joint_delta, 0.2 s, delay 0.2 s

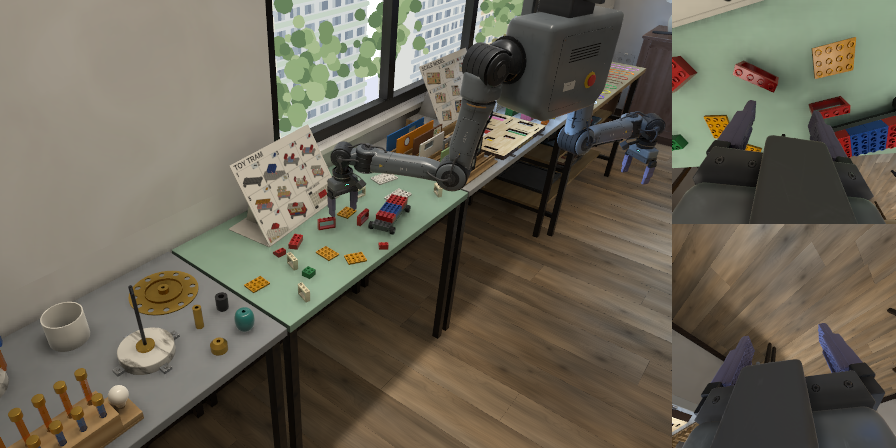R joints -2 -3 96 98 31 -95 -22, -56 -603 77, 0 0 -100, -97 26 0, 94. L joints 2 2 34 92 9 -96 -45, 373 485 81, 0 -1 -100, -4 -100 1, 77. Torso joints 563. Base. Camera -960 1433 1080, 69 -48 -54, -57 -82 0

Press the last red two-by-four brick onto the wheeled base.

R500500500500500501500500 L602596581321577541609500 B500500500
